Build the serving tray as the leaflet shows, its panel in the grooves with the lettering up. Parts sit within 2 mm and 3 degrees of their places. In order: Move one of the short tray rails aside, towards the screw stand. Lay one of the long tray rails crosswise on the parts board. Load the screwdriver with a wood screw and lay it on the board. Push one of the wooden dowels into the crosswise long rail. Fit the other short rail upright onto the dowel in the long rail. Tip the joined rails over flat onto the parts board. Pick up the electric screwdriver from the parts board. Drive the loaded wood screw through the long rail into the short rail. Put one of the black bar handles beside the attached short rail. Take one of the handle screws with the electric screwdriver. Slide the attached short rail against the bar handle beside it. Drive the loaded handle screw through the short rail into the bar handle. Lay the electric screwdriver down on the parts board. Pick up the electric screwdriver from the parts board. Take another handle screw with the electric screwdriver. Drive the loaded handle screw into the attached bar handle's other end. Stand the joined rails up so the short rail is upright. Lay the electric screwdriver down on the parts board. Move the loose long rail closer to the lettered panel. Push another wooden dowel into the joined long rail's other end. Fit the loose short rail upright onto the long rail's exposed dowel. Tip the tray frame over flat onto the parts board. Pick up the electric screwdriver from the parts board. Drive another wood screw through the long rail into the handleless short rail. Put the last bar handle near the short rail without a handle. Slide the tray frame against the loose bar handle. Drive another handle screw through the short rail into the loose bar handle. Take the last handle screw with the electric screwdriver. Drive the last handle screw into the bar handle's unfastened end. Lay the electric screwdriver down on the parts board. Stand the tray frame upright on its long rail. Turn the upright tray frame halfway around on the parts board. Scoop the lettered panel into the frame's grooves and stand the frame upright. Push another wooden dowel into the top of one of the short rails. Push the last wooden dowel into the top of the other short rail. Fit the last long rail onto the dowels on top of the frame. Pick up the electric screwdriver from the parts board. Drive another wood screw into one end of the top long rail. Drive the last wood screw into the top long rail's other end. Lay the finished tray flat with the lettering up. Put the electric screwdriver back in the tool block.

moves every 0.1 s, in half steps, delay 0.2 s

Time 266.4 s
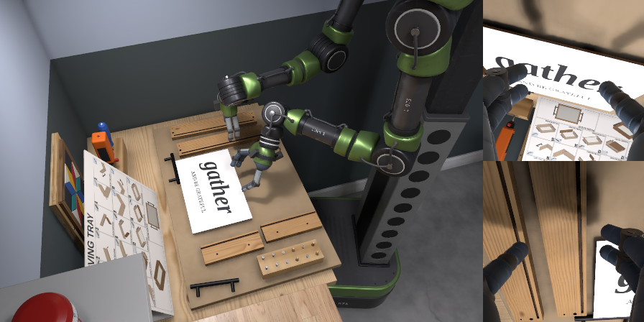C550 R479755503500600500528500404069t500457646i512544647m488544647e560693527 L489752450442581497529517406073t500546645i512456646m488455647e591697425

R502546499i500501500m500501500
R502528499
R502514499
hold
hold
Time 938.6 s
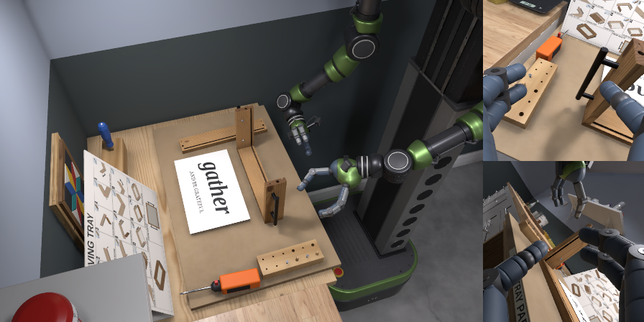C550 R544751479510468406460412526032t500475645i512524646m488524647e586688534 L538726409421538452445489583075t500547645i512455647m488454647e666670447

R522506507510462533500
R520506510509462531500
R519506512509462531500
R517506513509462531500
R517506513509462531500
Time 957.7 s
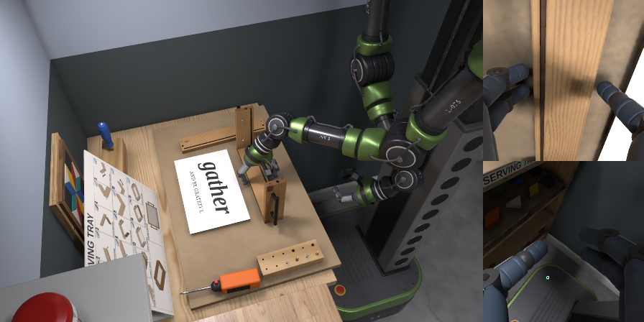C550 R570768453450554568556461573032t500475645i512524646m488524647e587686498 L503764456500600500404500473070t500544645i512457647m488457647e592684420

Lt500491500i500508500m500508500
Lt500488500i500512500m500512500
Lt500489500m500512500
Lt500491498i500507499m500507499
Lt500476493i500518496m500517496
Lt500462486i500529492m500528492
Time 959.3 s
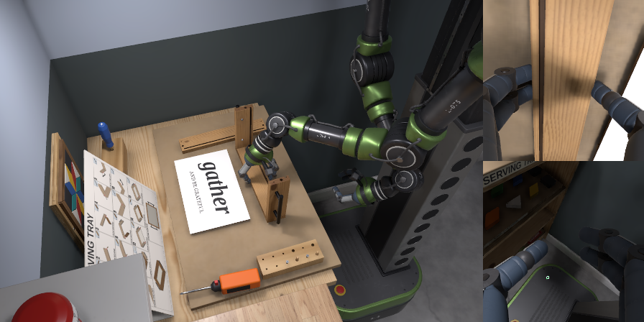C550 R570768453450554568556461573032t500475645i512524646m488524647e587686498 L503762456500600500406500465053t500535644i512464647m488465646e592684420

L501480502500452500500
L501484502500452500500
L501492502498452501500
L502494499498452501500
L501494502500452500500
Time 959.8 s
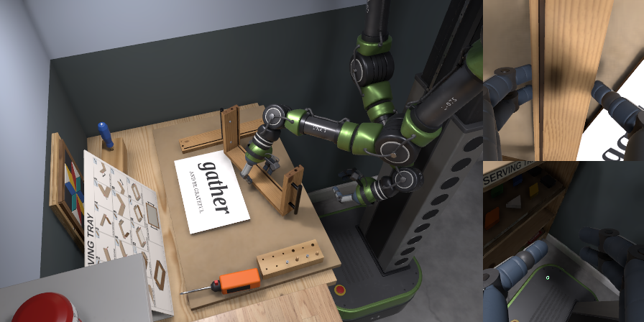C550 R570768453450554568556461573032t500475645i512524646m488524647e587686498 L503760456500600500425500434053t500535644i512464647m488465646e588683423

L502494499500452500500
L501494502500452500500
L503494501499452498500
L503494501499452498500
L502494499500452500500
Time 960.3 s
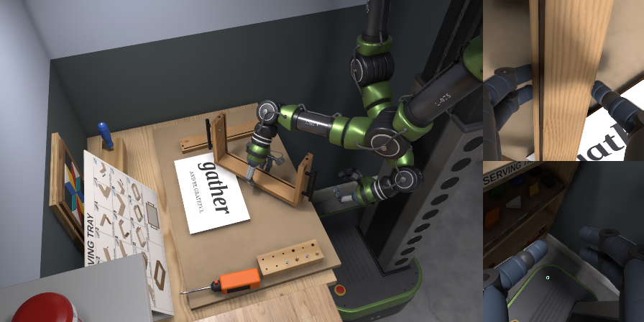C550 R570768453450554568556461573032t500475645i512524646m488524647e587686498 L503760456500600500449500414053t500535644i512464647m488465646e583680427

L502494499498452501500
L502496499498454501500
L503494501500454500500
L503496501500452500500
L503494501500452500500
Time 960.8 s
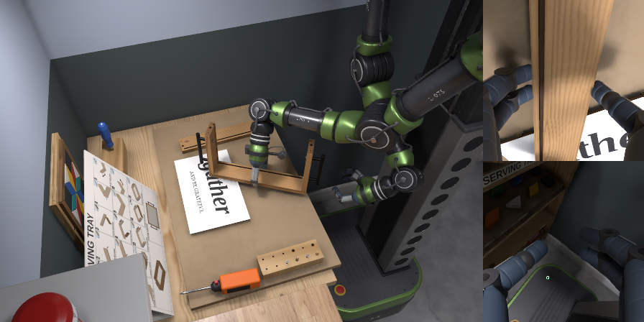C550 R570768453450554568556461573032t500475645i512524646m488524647e587686498 L503760456500600500481500402053t500535644i512464647m488465646e577677431

L502494499499452498500
L500494500499452498500
L502494499500452500500
L502494499500452500500
L502494499500452500500
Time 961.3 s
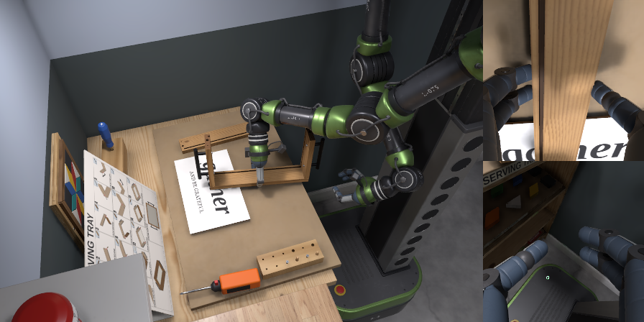C550 R570768453450554568556461573032t500475645i512524646m488524647e587686498 L503760456500600500515500401053t500535644i512464647m488465646e570673433

L500494500500452500500
L502494499500452500500
L502494499500452500500
L504494501500452500500
L503494501500454500500t500461484i500534489
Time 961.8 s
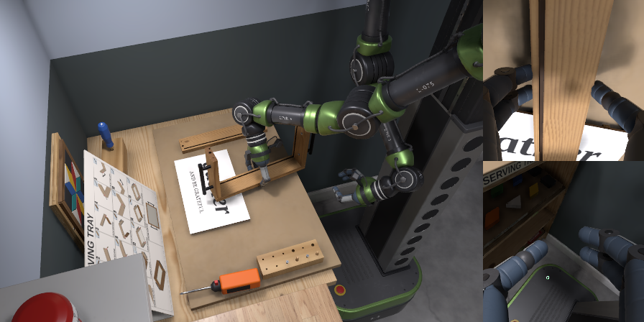C550 R570768453450554568556461573032t500475645i512524646m488524647e587686498 L503760456500600500551500414053t500535644i512464647m488465646e565670434

L503494501500454500500
L502494499502452499500
L502494499502452499500
L502496499502452499500
L502496499500452500500
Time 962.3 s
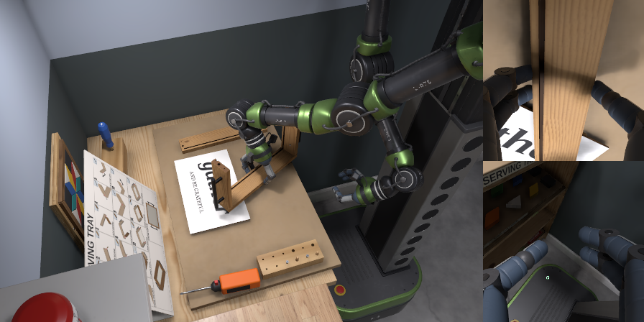C550 R570768453450554568556461573032t500475645i512524646m488524647e587686498 L503760456500600500577500436053t500535644i512464647m488465646e561667434

L500494500500452500500
L503494501500452500500
L503494501500452500500
L502494499500452500500
L502494499502452499500
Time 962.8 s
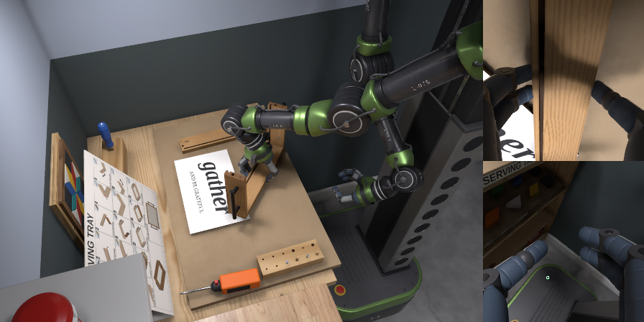C550 R570768453450554568556461573032t500475645i512524646m488524647e587686498 L503760456500600500593500463053t500535644i512464647m488465646e558666432

L502494499502452499500
L502496499502452499500
L502498499500452500500
L503502501500454500500
L503506501500454500500
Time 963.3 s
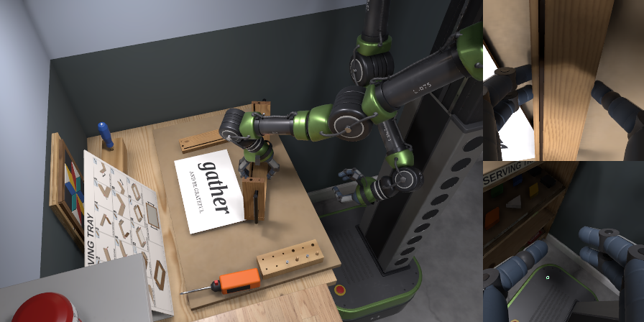C550 R570768453450554568556461573032t500475645i512524646m488524647e587686498 L503760456500600500600500497053t500535644i512464647m488465647e559667429

L503506501500458500500
L502506499500464500500
L502510499500476500500
L502512499501486502500
hold
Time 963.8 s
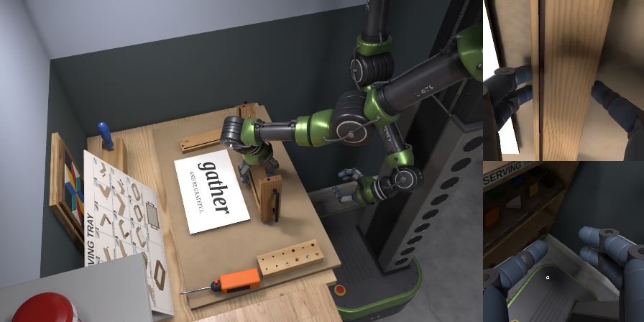C550 R570768453450554568556461573032t500475645i512524646m488524647e587686498 L503763456500600499597500526053t500535644i512464647m488465646e559668427

L501502502
L503498501
hold
hold
L503498501t500468489i500528492m500527492
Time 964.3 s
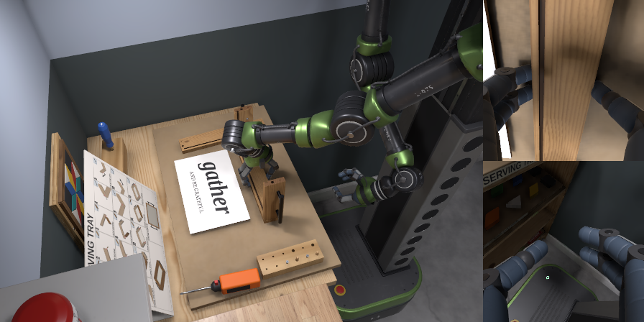C550 R570768453450554568556461573032t500475645i512524646m488524647e587686498 L503764456499600500596501527053t500535644i512464647m488465646e559668427

Lt500487497i500511498m500511498
Lt500501500i500499500m500499500
Lt500502500i500498500m500498500
Lt500503500i500497500m500497500
Lt500503500i500496500m500496500
Lt500508500i500493500m500493500
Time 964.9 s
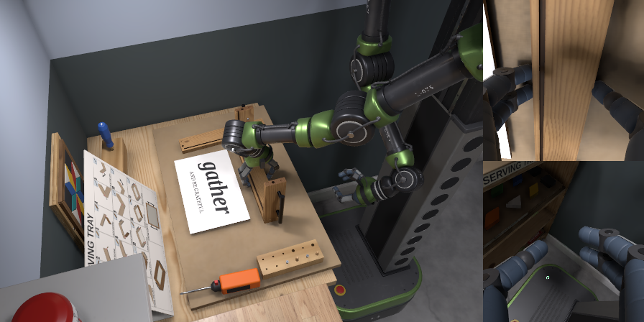C550 R570768453450554568556461573032t500475645i512524646m488524647e587686498 L503764456499600500596501527058t500537644i512462647m488462647e559668427

Lt500507501i500494500m500494500
hold
Li500499500
hold
hold
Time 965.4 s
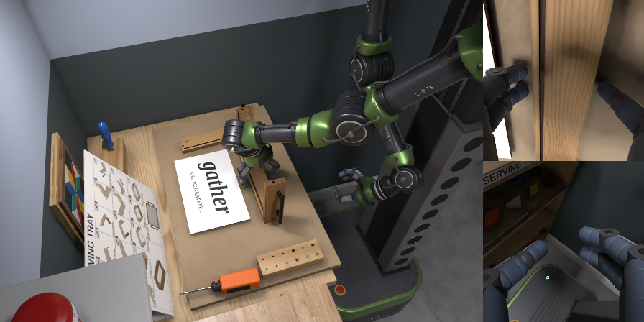C550 R570768453450554568556461573032t500475645i512524646m488524647e587686498 L503764456499600500596501527073t500546645i512456647m488456647e559668427

L502478499500498500500
L503458501501498504500t500496500i500504500m500504500
L506448506503494514500t500488500i500512500m500512500
L517452511504490524500t500488500i500512500m500512500
L529458515508486533500t500488500i500512500m500512500
L546458515513484536500t500492500
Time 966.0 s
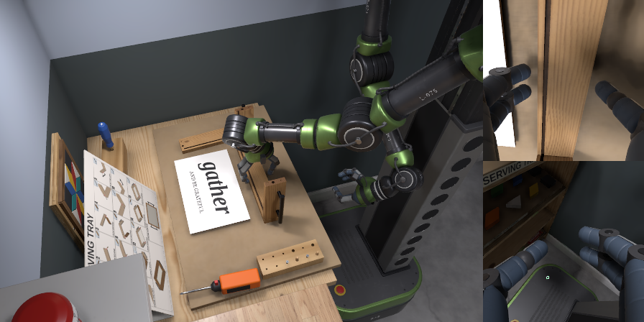C550 R570768453450554568556461573032t500475645i512524646m488524647e587686498 L504756457491600501595508531053t500535645i512466647m488465647e568674424

L570452513515486531500t500490498i500508499m500508499
L594444507518488521500t500497500i500503500m500503500
L596438495517486513500t500494499i500505499m500505499
L583438488516482509500t500481494i500515496m500515496
L556448484513482508500t500496499i500504499m500504499
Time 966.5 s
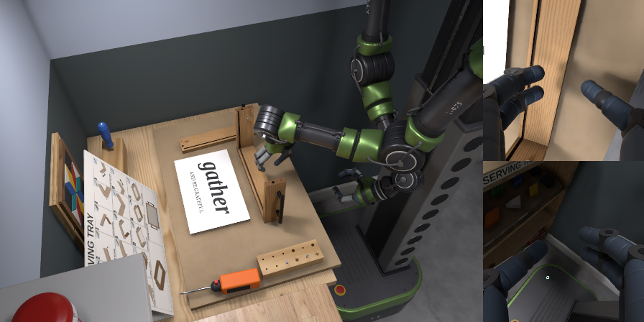C550 R570768453450554568556461573032t500475645i512524646m488524647e587686498 L516747459474596509589520540037t500527645i512473646m488473646e595686415

L533462486511484507500t500487495i500512497m500512497
L516478492506488504500t500511504i500494503m500494503
Li500494502m500494502
Lt500511504
L503498501500500500500
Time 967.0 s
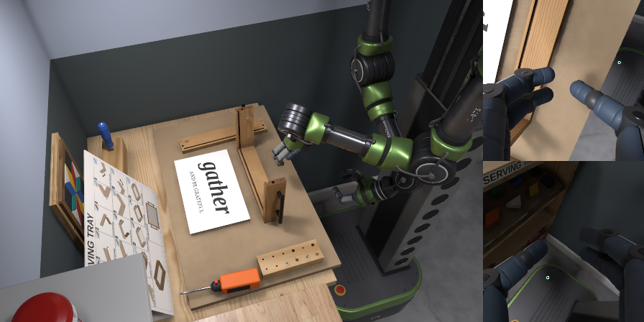C550 R570768452450554568556461573032t500475645i512524646m488524647e587686498 L524739457469594513583521551029t500524645i512478646m488477646e607687411

hold
hold
B497497500
B490487501
B481473501
B474463502
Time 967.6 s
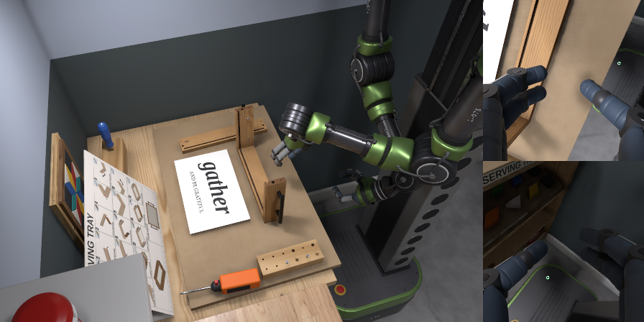C550 R571768454450554568556460573032t500475645i512524646m488524647e588686500 L524739458469594513584520551034t500526646i512475646m488475646e608687413

B471461502
B474465502
B482475501
B492489501
hold
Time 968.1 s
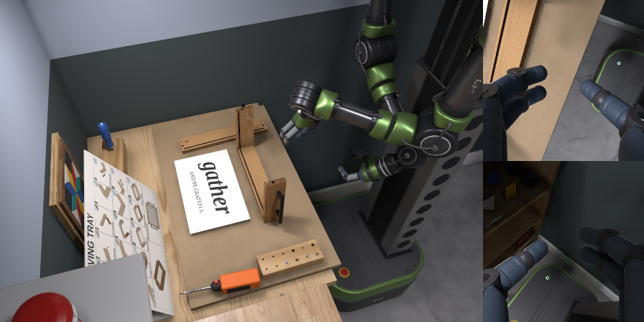C550 R580768478449554567556462574032t500475645i512524646m488524647e595686521 L533739482468594511583522551034t500526646i512475646m488475646e615687433

L493504481
hold
hold
hold
hold
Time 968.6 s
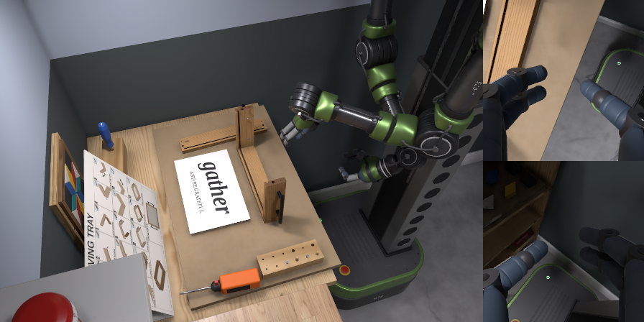C550 R578768474450554568556460573032t500475645i512524646m488524647e595686521 L532739477469594513583520552034t500526646i512475646m488475646e616687433

hold
hold
hold
hold
hold
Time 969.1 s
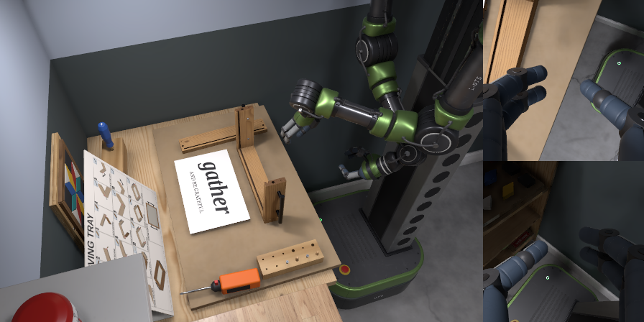C550 R579768475449554567556461573032t500475645i512524646m488524647e595686521 L532739479469594512583521551034t500526646i512475646m488475646e616687434

hold
R501500504 L503500503
R503510501e500510500 L503510501e500510500
R502526499e500528500 L502526499e500528500
R502546499e501544497 L500546500e500544500
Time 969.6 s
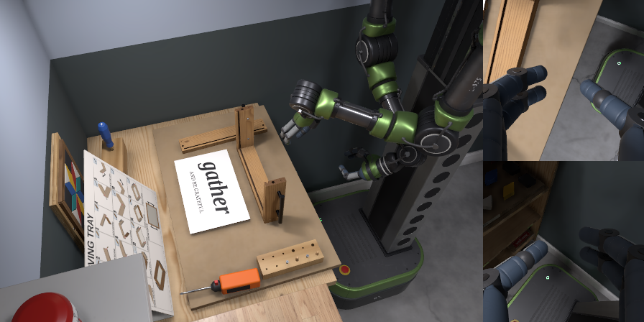C550 R579769475449554567556461573032t500475645i512524646m488524647e595686521 L532740479469594512583521551034t500526646i512475646m488475646e616687433

R500562500e502552495 L500560500e500552500
R501564502e502554493 L501564502e500554500
R501562502e502554495 L503562501e500554500
R503556501e500554500 L503556501e500554500
R503550501e499556504 L503548501e500554500
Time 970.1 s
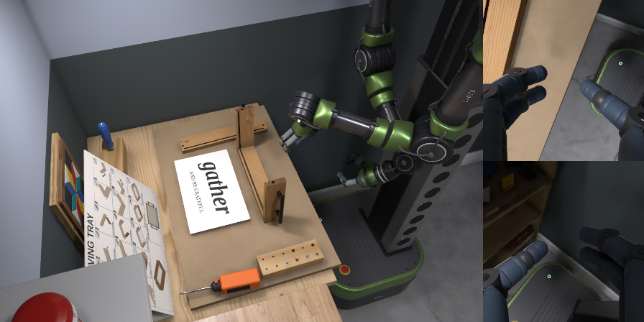C550 R579780475449554567556461573032t500475645i512524646m488524647e596696520 L532751479469594512583521551034t500526646i512475646m488475646e616697433

R502536499e497552510 L501534502e500550500
R501518502
hold
hold
hold
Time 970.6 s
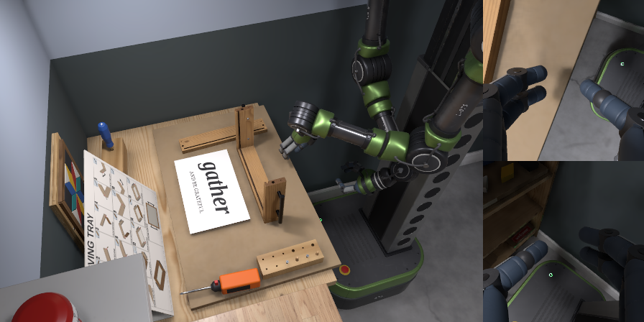C550 R579786475449554567556461573032t500475645i512524646m488524647e595705521 L532758479469594512583521551034t500526646i512475646m488475646e616706433

hold
R501496510499508496500t500499501i500501501m500501500 L504498492502496506500
R504490524495516493500 L502496482507490513500
R504484541493526487500i500501500 L504492469509484520500
R506480553490532483500 L501490461514478527500
R506476559489538481500 L504488456515474531500
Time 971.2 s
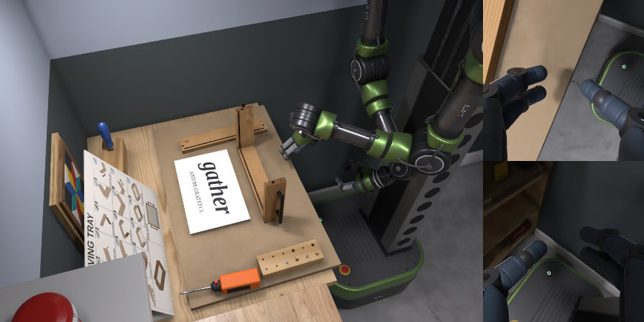C550 R579785478456557570560460570034t500474646i512525647m488525647e594705525 L532757477463592513580524556034t500526646i512475646m488475646e620706432

R506474564488540479500 L504486452516472533500
R505472562488542479500 L503486450517472534500
R501474557489542481500 L503486450517472534500
R499474551489544481500 L503486450517470534500
R496476548488544483500 L501486451517470534500
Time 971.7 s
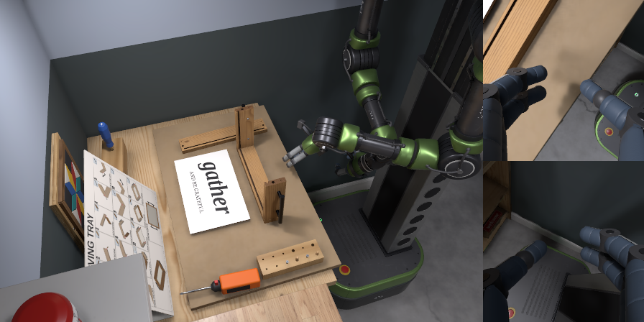C550 R581780492489568572572455553034t500474646i512525646m488525647e590706540 L532754466439578514559532574034t500526646i512475646m488475646e638705428

R495474546488544483500 L501486451517470536500
R495476544486544484500 L501486451517472536500
R493476539486544484500 L503488450517472536500
R489476534486544484500 L503488450517472534500
R485476524486544484500 L503488450517470534500
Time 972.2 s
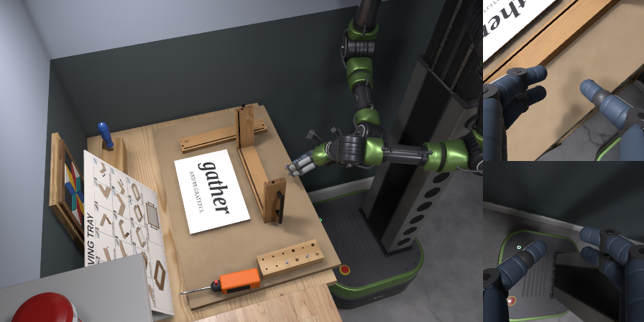C550 R580775500520575563580450533034t500474646i512525646m488525647e592705553 L531751455420559508534534588034t500526646i512475646m488475646e654701428

R482478521486544486500 L501488449517470534500
R480478516486544486500 L501488449517470534500
R480478516486544486500 L499486449517470534500
R477478513486544486500 L501488451517470534500
R476478511486544486500 L500488451515470535500
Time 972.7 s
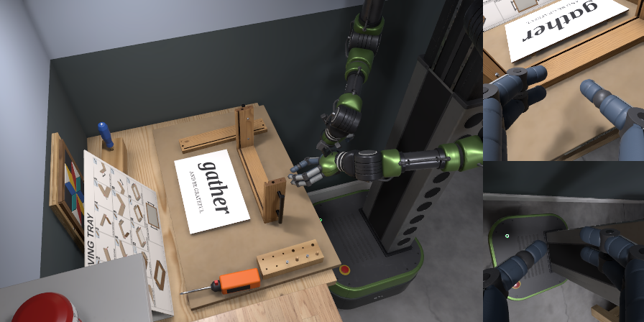C550 R577771503544577547582444515034t500474646i512525646m488525647e599703558 L531748446409540498510528595034t500526646i512475646m488475646e663697432

R473480503487544488500 L501490451515470535500
R471480497487544488500 L499488449517472534500
R468480494487544488500 L499488449517472534500
R467480491487544488500 L497486450517470534500
R467480491485546488500 L498488454516472533500
